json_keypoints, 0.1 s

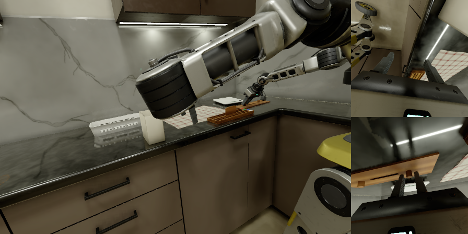R 708 -133 877, 62 16 -77, -24 97 0, 26. L 344 376 959, 23 -25 -94, 95 24 17, 79. Camera -257 542 1139, 95 -18 -27, -21 -97 -11
{"right": {"points": [633.3, -151.4, 968.6, 713.6, -154.9, 876.5, 702.5, -110.3, 876.6]}, "left": {"points": [316.2, 406.2, 1071.7, 391.7, 388.4, 967.5, 296.9, 364.1, 950.4]}}

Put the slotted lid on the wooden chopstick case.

{"right": {"points": [636.6, -151.5, 964.2, 713.9, -142.5, 872.4, 709.1, -123.1, 872.4]}, "left": {"points": [316.3, 406.3, 1071.6, 391.8, 388.4, 967.4, 297.0, 364.1, 950.3]}}
